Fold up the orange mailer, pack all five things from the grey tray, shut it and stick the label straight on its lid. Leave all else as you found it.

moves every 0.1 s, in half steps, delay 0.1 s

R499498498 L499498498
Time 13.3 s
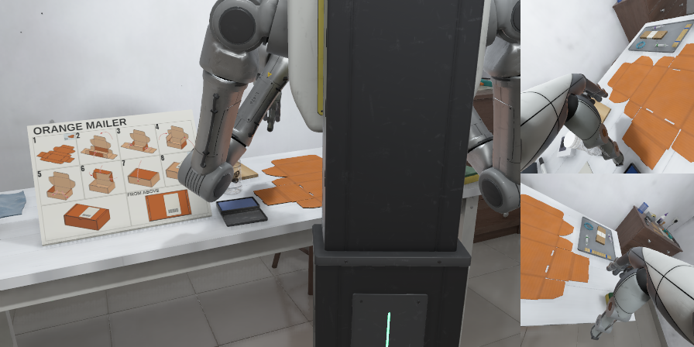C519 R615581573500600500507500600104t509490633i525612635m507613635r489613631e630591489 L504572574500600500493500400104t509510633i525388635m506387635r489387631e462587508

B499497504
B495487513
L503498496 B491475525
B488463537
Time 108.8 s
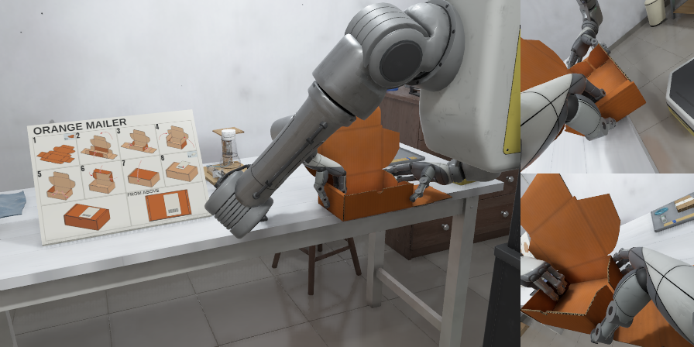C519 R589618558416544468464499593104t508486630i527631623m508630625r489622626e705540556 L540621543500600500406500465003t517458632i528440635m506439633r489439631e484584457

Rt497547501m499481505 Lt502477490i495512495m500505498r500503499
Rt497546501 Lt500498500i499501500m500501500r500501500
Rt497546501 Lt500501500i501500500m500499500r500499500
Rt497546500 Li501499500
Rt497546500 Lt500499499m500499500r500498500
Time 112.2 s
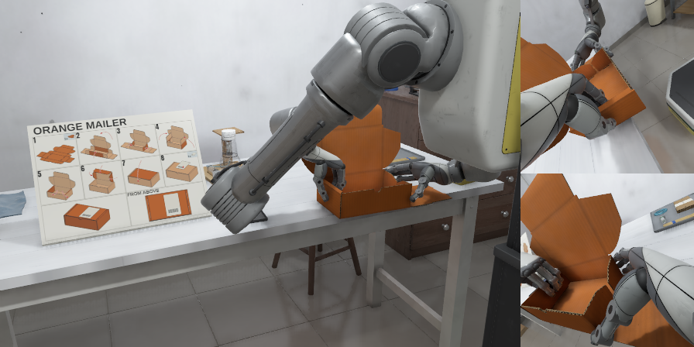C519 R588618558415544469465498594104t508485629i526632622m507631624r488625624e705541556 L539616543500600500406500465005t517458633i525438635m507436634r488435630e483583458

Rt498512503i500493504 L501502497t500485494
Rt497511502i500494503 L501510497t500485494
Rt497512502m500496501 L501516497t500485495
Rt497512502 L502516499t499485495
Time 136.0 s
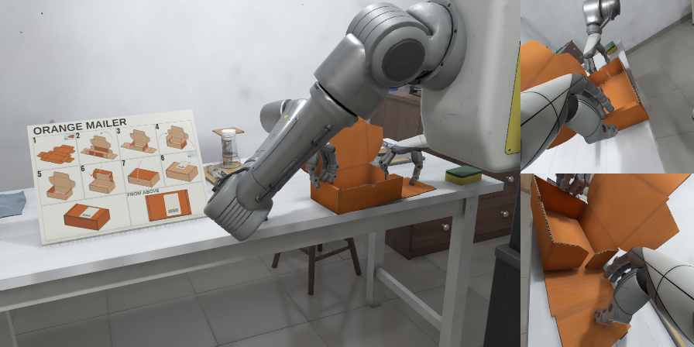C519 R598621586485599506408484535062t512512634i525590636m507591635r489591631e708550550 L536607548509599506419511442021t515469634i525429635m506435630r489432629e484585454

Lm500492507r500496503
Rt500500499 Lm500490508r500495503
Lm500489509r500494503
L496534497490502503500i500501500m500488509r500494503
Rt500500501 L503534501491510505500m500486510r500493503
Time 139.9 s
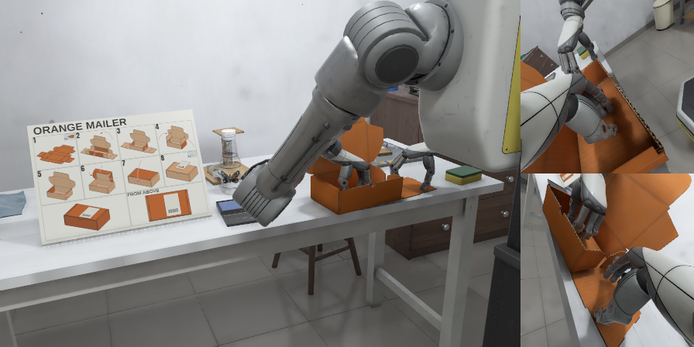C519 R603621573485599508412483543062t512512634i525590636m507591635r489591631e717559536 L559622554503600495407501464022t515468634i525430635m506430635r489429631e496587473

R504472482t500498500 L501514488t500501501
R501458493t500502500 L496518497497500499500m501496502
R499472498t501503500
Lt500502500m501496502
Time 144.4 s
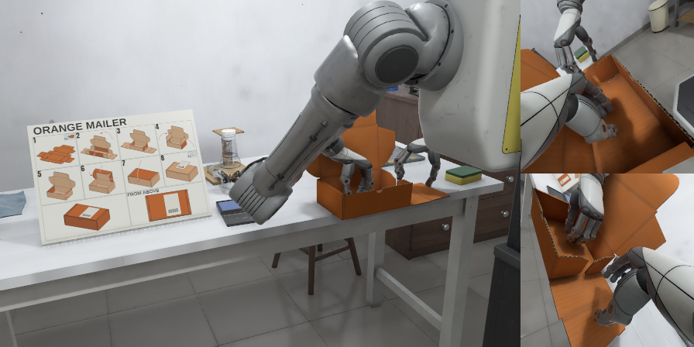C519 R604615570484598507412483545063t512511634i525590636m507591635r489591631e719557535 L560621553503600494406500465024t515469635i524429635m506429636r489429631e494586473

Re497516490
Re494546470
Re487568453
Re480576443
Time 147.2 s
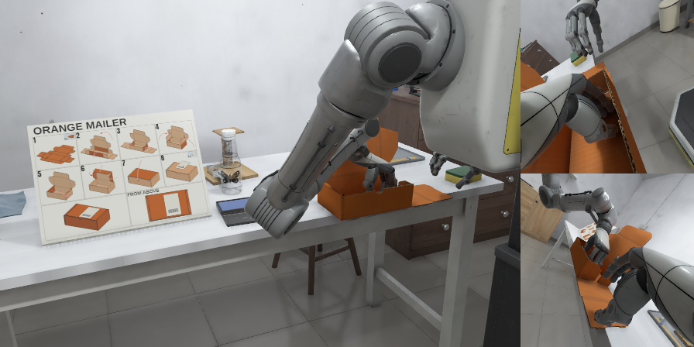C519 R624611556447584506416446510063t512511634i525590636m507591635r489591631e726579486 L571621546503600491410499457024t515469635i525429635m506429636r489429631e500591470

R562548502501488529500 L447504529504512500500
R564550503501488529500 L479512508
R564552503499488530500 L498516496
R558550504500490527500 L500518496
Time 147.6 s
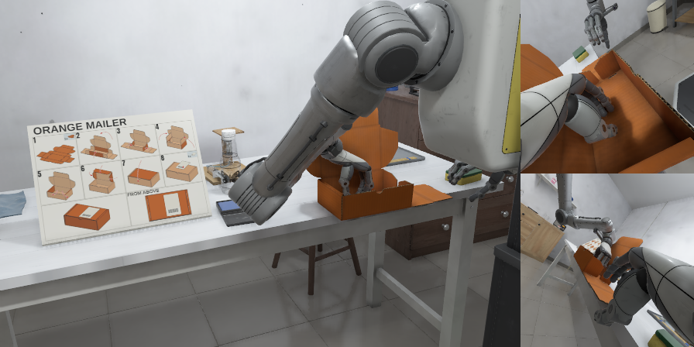C519 R636620557430571502429430502063t512511634i525590636m507591635r489591631e722584481 L559622553503600494406501466024t515469635i525429635m506430635r489429631e494585473

R533530503499494516500 L501520497
R510512502
R498502501
Lt500499500m500499501
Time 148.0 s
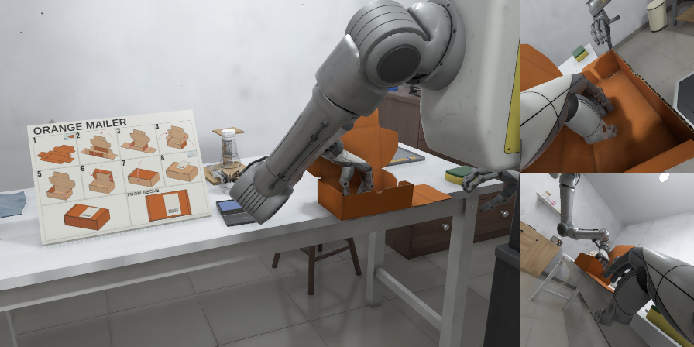C519 R644627557421561499439421499063t512511634i525590636m507591635r489591631e717587483 L559622553502600494406500466024t515470634i525429635m506430635r489429631e495585474

R496506500
R485540501
R471574501500498500500 Lm500498501
R447576498
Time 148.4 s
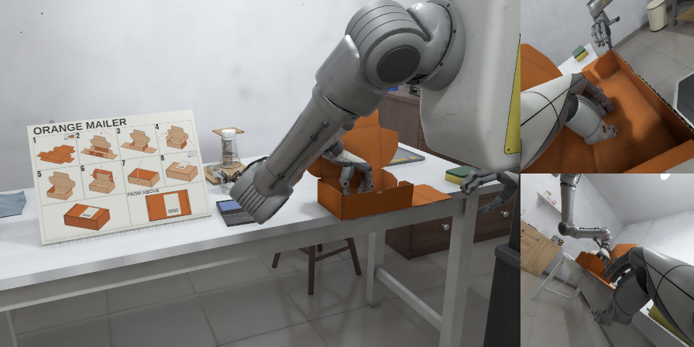C519 R642633557421561498439421499063t512511634i525590636m507591635r489591631e712591485 L559622553502600494406500466024t515470634i525429635m506430635r489429631e495585474

R433554496
R456500497e492506502
R491450500
R504424500501500497500 Lt500498500m500498502
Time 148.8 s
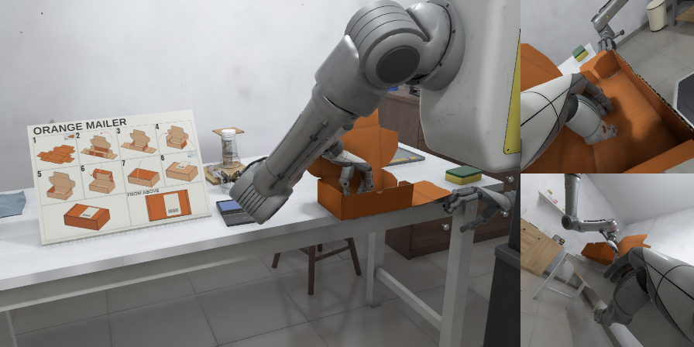C519 R632641557421561497439421498063t512511634i525590636m507590635r489591631e707594487 L559623553502600494406500466024t515470634i525429635m507430635r489429631e495585474

R499422498500500496500
R488424499501498493500
R478426500500496491500 Lm500497502
R467430510502488490500
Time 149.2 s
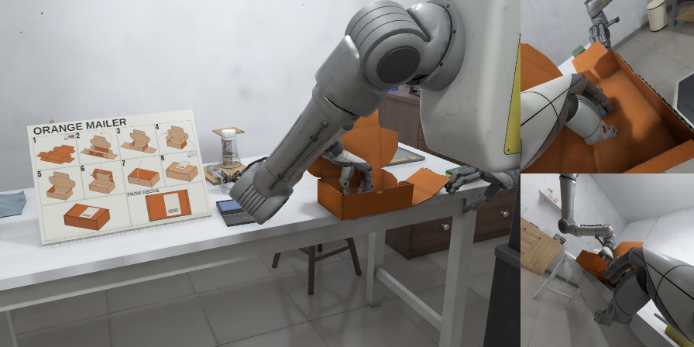C519 R632625557423564497436423498063t512511634i525590636m507590635r489591631e715589485 L559623553502600494406500466024t515470634i525429635m507430635r489429631e494586474

R459436521502482490500e513476570
R453444526502480490500m500502500
R446448525501478493500
R441452521501478493500
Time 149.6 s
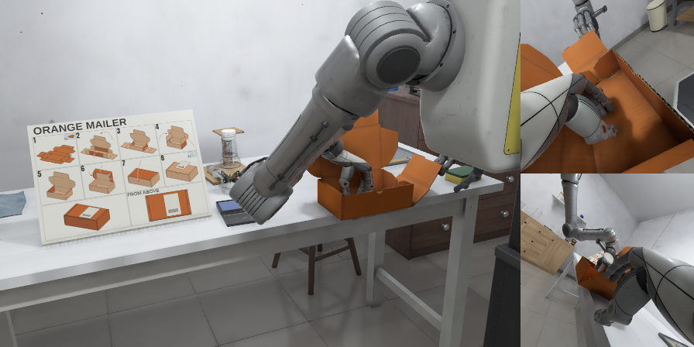C519 R623611561430571488430429488063t512511634i525590636m507590635r489591631e717584502 L559622553502600494406500466024t515470634i525429635m507430635r489429631e494586474

R437456518502480495500
R433462514502482495500 Lt500497500m500496503
R433468509502484495500
R457482504
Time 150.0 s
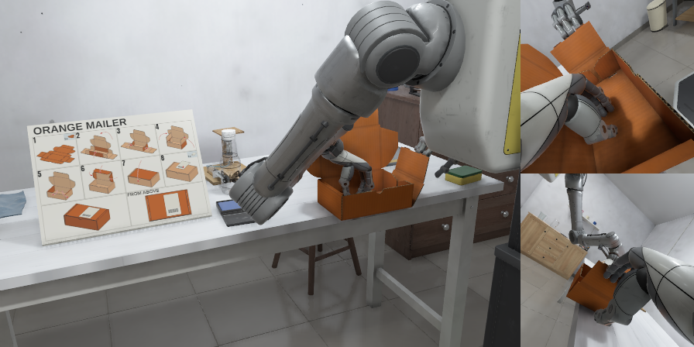C519 R611603564435574480430432478063t512511634i525590636m507591635r489591631e711583514 L559622553502600495406500466024t515470634i525429635m507430635r489429631e494586474

R485492501500498500500
hold
hold
Rm500501501 Lt501497499m500495502
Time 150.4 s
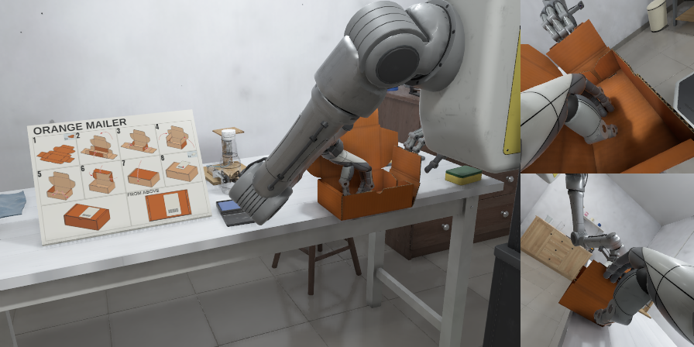C519 R606600564437574477430433475063t512511634i525590636m507591635r489591631e708583519 L559622553502600495406501466024t515470634i525429635m506430635r489429631e494586473

R487498496
R464494487503500496500
R445496481504500491500 Lm500495503
R440502479504500487500
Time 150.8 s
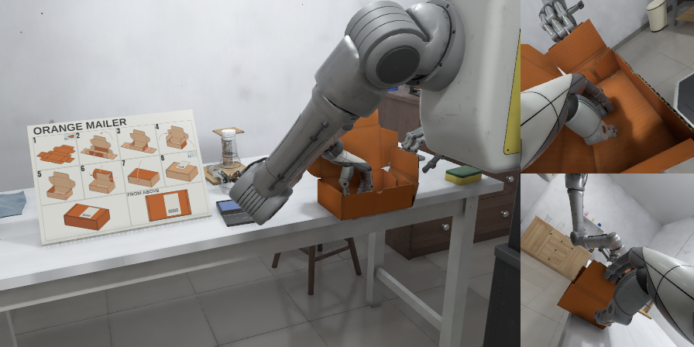C519 R603600563438575478429434475063t512511634i525590636m507591636r489591631e707583519 L559623553502600495406501466024t515470634i525429635m507430635r489429631e494586473

R443512480505500484500m499500500 Lt501496500
R447520480507500483500
R453530483508500480500
R461540486509500478500i500501500m500501500
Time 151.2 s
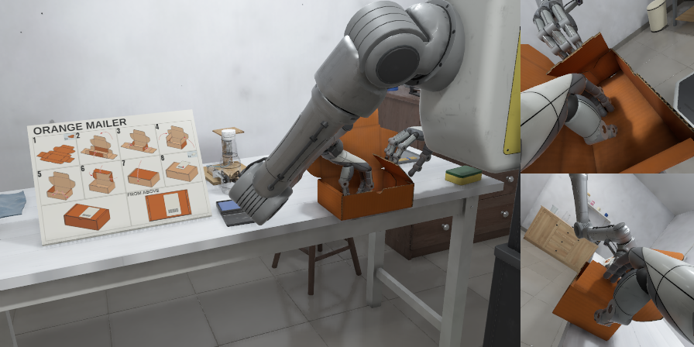C519 R591603559447582480423443472062t512511634i525590636m506590636r489591631e702584524 L559623553503600495406501466024t515470634i525429635m507430635r489429631e494586473

R475536490507502483500 Lm500495503
R488518495504502491500m501501500
Rm501501500
hold
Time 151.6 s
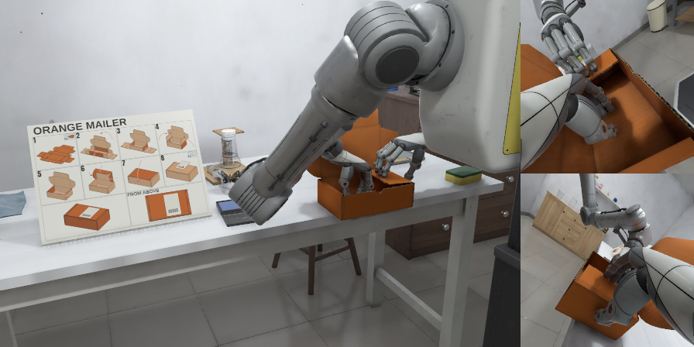C519 R586609557457589484416454470063t512511634i525590636m506590635r489591631e698584526 L559622553503600495406501466024t515469634i525429635m507429635r489429631e494586473

R500502500 Lm500495503
R498504501502498495500t501503500i500497500m500497500r500497500
R496508504504498489500t501507500i500494500m500493500r500493500
R494510505505500484500t502510500i500491499m500490500r500490500
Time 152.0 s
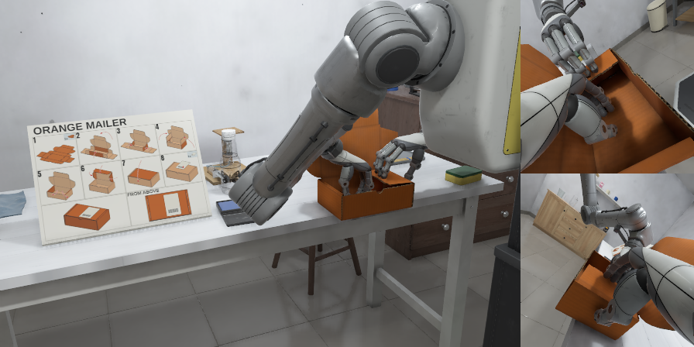C519 R586610557459590485415457469060t512513634i525589636m507590635r489589631e697583528 L559622553503600495406501466024t515469634i525429635m507429635r489429631e494586473

R492510506507500483500t500499500i500489500m500488500r500489500
R495510507507500483500i500489500m500496500r500489500
R495510507507500483500t500508500i500499500m500501500r500499500
R498510505507500483500t501509499i499500499m500502499 Lm499494503
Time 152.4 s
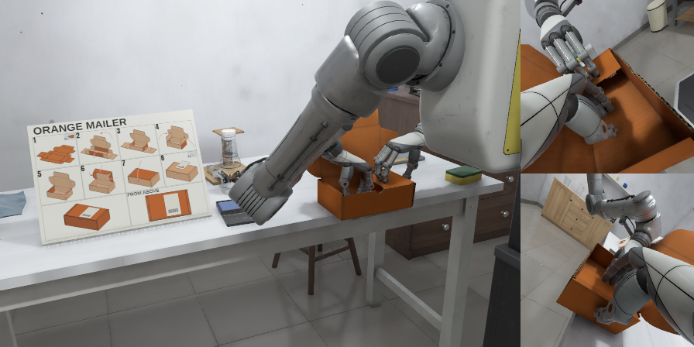C519 R585612559470595489411469467051t512513634i526579636m507582635r489576631e695582532 L559622553503600495406501466024t515469634i525429635m507429635r489429631e494586473

R500510504507500483500t501510499i499498499m500498499r500502500
R497514504504500482500t500506499i499495499r500498500
R498518505504500482500t500505499i499493499
R498520505507500483500t499504500m500498501r500498500
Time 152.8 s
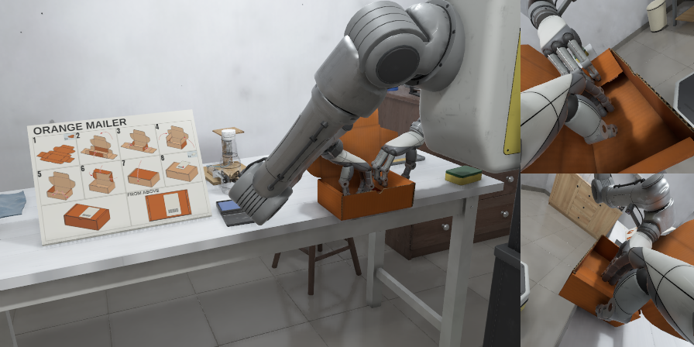C519 R585614560481598493408480466044t514520633i525580635m507582634r489578631e693580535 L559622553503600495406501466024t515469634i525429635m506430635r489429631e494586473

R502520504507500483500t499503500r500498500
R504520503507500483500t499503500m500498500r500498500 Lm500494504
R503520501507500483500t500505500m500497500r500497500
R503516501506500486500t500504500i500498501
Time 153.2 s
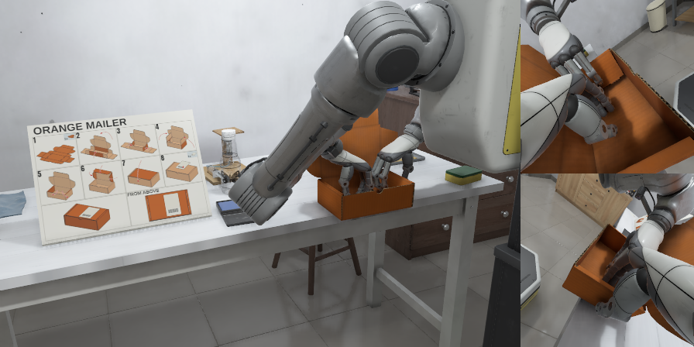C519 R586619561496600498406495466036t514525633i524575634m507579635r489575631e689579538 L559622553503600495406501466024t515469634i525429635m506430635r489429631e494586473

R500508500t500504500i500497501m499498500r500498500
Rt500503500i500496500m499498500
Rt500504499i500495499m499497499
Rt500504499i500495499m500497500r500499500 Lm500493503
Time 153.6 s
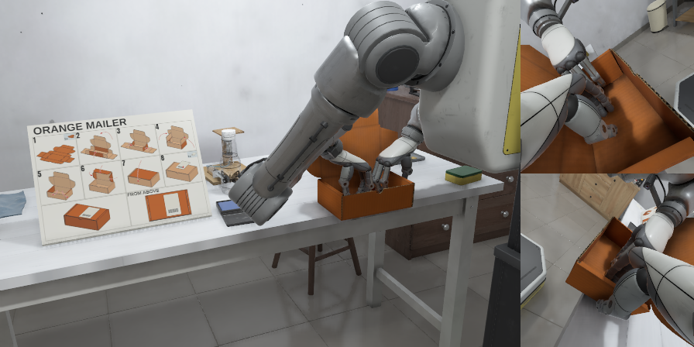C519 R586620561500600500406500465029t515529633i524573635m506575635r489573631e688579539 L559622553503600495406501466024t515469634i525429635m506430635r489429631e494586473

R500500500t500506499i500495499 L500500500500500500500
Rt500507499i500495499r500499500
Rt500508498i500494499m500498499r500498500 Lt500501500
Rt500509498i499493499m500497499 Lt500503500
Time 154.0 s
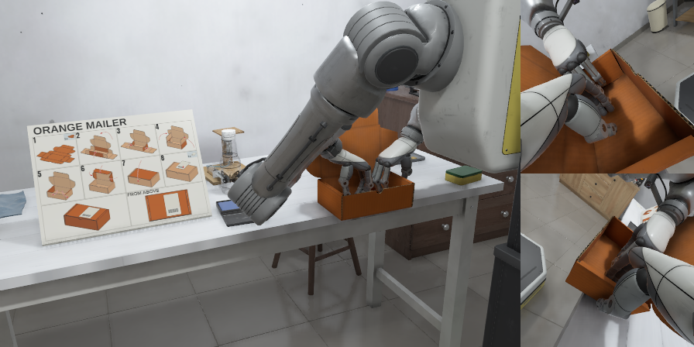C519 R587620561500600500406500466025t515531633i525571635m507573635r489572631e688579539 L559622553503600495406502466022t516466634i525429635m506427637r489429631e494586473

Rt500510498i499493499r500498499 Lm500497501
Rt500511497i499493498m500497499r500498499
Rt501513497i499491498m500497500 L502510495498500501500m501498500
R498500496t501514497m500496500 L504520489496502502500
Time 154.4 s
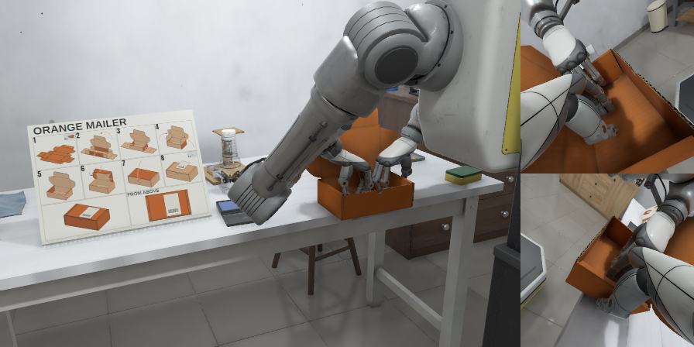C519 R587620561500600500406500466022t516531633i525570635m507570634r489569631e689579539 L559622553503600496406502466025t515469634i525429635m506427637r489429631e494586473

R497500495501500502500t500511498i499493499m500498500 L503522487m501499501
Rt500507499i500495499m500499500r500500501 L501522488
Rt500505499i500497499m500501500 L500522491496500500500
Rt500503499i500498499 Lt500500501m500499502
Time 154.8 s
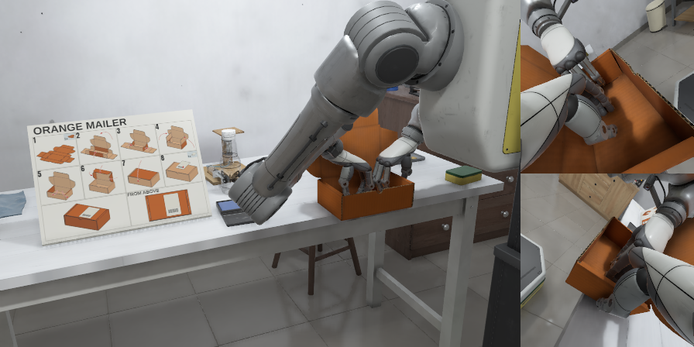C519 R586620561499600500406499466023t515530634i525569636m507570635r489569631e689580538 L559623553503600495406501467025t515469634i525429635m507428635r489429631e494585473

Rt500502499i500499499r500499500
Rt501515496i499493498m500498499r500497499
R502500499t502525492i499488496m500495498r500496499
R503500501t502525491i499487496 Lm500500502
R503500501t502525491i498486495m499494498
